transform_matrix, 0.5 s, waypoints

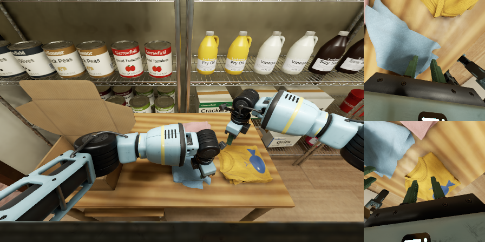R 501 -221 943, -1 0 -100, 77 -63 0, 33. L 385 -81 874, 6 -1 -100, -95 -30 -5, 33. Base. Head 0 44. Camera 105 0 1439, 72 0 -69, 0 -100 0
right matrix: 0.633 0.774 -0.009 0.501 0.774 -0.634 -0.004 -0.221 -0.008 -0.004 -1.000 0.943; gripper: 0.033
left matrix: 0.303 -0.951 0.058 0.385 -0.952 -0.304 -0.010 -0.081 0.027 -0.052 -0.998 0.874; gripper: 0.033
base: 0.000 0.000 0.000
head: 0.001 0.768

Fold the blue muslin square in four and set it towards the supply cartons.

right matrix: 0.428 0.904 0.008 0.478 0.904 -0.428 -0.003 -0.264 0.001 0.009 -1.000 0.945
left matrix: -0.004 -1.000 0.011 0.385 -1.000 0.004 0.001 -0.108 -0.001 -0.011 -1.000 0.854
head: 0.001 0.767
